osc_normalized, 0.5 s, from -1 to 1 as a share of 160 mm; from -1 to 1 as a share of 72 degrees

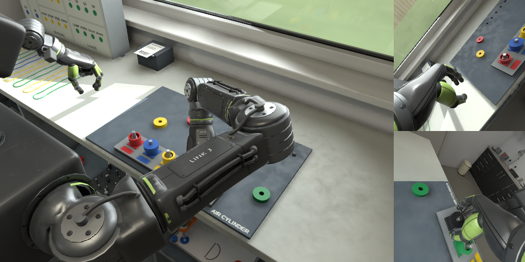R 409 -145 63, -1 -1 -100, -77 -64 1, 59, tips 15 10 124, 24 83 125, 7 84 125, -10 40 66, -21 39 59. L 408 320 159, -1 0 -100, -94 34 1, 31, tips 15 -24 124, 24 -70 125, 6 -70 125, -10 -40 66, -21 -39 60. Base. Camera -62 -485 709, 59 48 -65, 61 -79 -2

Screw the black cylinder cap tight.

[-0.001, 0.003, -0.002, 0.005, 0.002, 0.001, 0.01, -0.001, 0.041, 0.000, -0.002, -0.042, 0.001, 0.000, -0.036, 0.000, 0.000, 0.000, 0.000, 0.000, 0.000, 0.000, 0.000, 0.000, 0.000, 0.000, 0.000, 0.000, 0.36, 0.000, 0.000, 0.000, 0.000, 0.000, 0.000, 0.000, 0.000, 0.000, 0.000, 0.000, 0.000, 0.000, 0.000, 0.000, 0.000, 0.000, 0.000]
